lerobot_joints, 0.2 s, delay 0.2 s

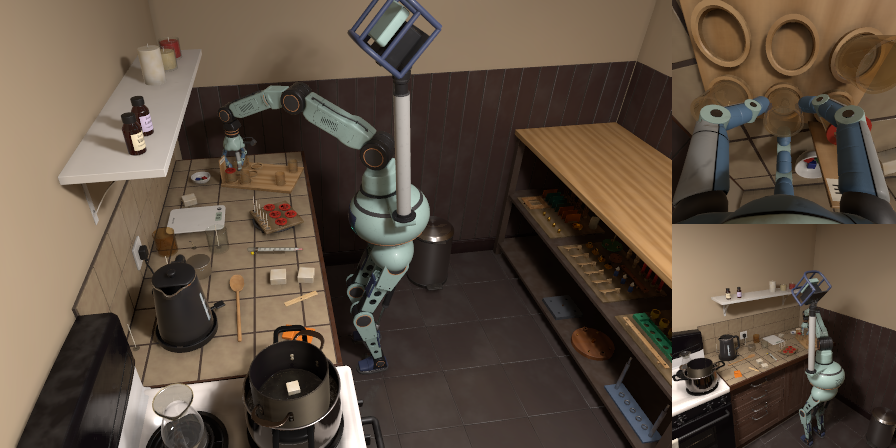R joints 29 54 57 2 65 -80, 574 -326 969, 0 0 -100, 65 76 0, 39, tips 0 -27 146, 24 14 146, -24 13 146. Torso joints 315. Base. Camera 328 1704 2034, -8 -81 -57, -99 11 -2
{"j1.pos": 29.5, "j2.pos": 54.0, "j3.pos": 56.7, "j4.pos": 2.4, "j5.pos": 65.2, "j6.pos": -79.9, "grip.pos": 27, "thumb_x.pos": 0.0, "thumb_y.pos": -27.4, "thumb_z.pos": 146.4, "index_x.pos": 23.6, "index_y.pos": 13.7, "index_z.pos": 146.4, "middle_x.pos": -23.6, "middle_y.pos": 13.4, "middle_z.pos": 146.1, "t1.pos": 315.3, "forward.pos": 0.0, "left.pos": 0.0, "turn_left.pos": 0.0}

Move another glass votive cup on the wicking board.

{"j1.pos": 29.5, "j2.pos": 53.9, "j3.pos": 56.7, "j4.pos": 2.4, "j5.pos": 65.2, "j6.pos": -79.9, "grip.pos": 37, "thumb_x.pos": 0.0, "thumb_y.pos": -35.6, "thumb_z.pos": 146.7, "index_x.pos": 30.9, "index_y.pos": 18.3, "index_z.pos": 146.7, "middle_x.pos": -30.7, "middle_y.pos": 18.2, "middle_z.pos": 146.7, "t1.pos": 315.3, "forward.pos": 0.1, "left.pos": -0.1, "turn_left.pos": 0.0}
